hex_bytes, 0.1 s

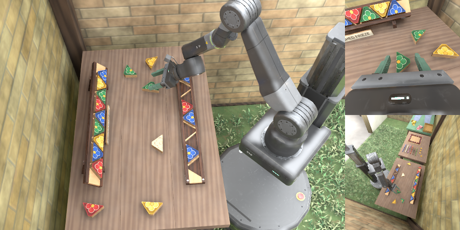R -93 1208 962, -81 57 13, 16 0 99, 68. Base. Camera 1264, 0 84 54, 100 0 0

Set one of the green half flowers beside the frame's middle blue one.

7C580384180080080062B800800800
